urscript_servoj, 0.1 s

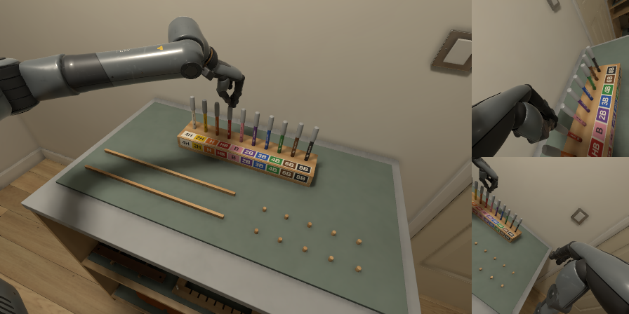R joints 51 92 -31 119 92 -66 22, 561 -281 334, 1 1 -100, 92 38 1, 96, tips 17 -13 122, 29 106 123, 6 107 125, -18 107 121. L joints 45 66 -40 99 59 -59 25, 676 283 189, 8 3 -100, -96 26 -7, 0, tips 16 -49 119, 24 -54 126, 6 -52 125, -14 -44 54. Torso joints 643. Base. Camera 209 -131 562, 56 46 -69, 66 -75 4
servoj([0.8863, 1.6087, -0.5470, 2.0691, 1.6024, -1.1541, 0.3826]) # right
rq_move(0) # right
set_thumb([0.017, -0.013, 0.122]) # right
set_index([0.029, 0.106, 0.123]) # right
set_middle([0.006, 0.107, 0.125]) # right
set_ring([-0.018, 0.107, 0.121]) # right
servoj([0.7818, 1.1459, -0.7013, 1.7255, 1.0314, -1.0257, 0.4327]) # left
rq_move(255) # left
set_thumb([0.016, -0.049, 0.119]) # left
set_index([0.024, -0.054, 0.126]) # left
set_middle([0.006, -0.052, 0.125]) # left
set_ring([-0.014, -0.044, 0.054]) # left
set_torso([0.643])
set_base([0.000, 0.000, 0.0000])

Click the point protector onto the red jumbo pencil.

servoj([0.9015, 1.5838, -0.5576, 2.0536, 1.5887, -1.1709, 0.3833]) # right
servoj([0.7778, 1.1311, -0.7177, 1.7010, 1.0358, -1.0256, 0.4212]) # left
set_thumb([0.021, -0.072, 0.106]) # left
set_index([0.022, -0.034, 0.116]) # left
set_middle([0.006, -0.036, 0.115]) # left
set_ring([-0.014, -0.044, 0.056]) # left
set_torso([0.642])
set_base([0.000, 0.000, 0.0005])
